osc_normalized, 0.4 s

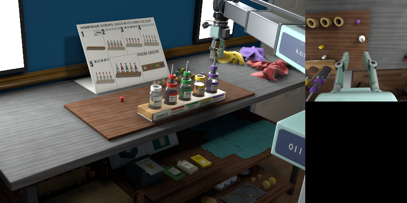R -385 -772 143, 0 1 -100, -100 3 0, 41. Base. Camera 900 277 588, -60 -69 -39, -77 64 5

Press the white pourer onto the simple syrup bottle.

[-0.080, -0.058, -0.127, 0.000, 0.000, 0.000, 0.15, 0.000, 0.000, 0.000]
